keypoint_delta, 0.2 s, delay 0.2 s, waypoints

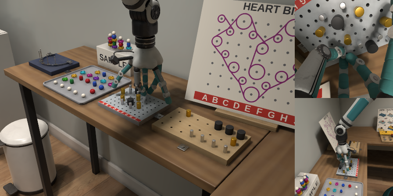R -8 431 860, 0 100 0, 55 0 84, 6, tips 0 -11 147, 102 -33 138, 7 8 147, -7 8 148, -102 -33 138. Base. Camera 1280, 0 47 88, 100 1 0

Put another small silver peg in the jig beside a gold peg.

R501500499503500504497500495t500503498i500500500m498497498r503497498l500500500 B500500500
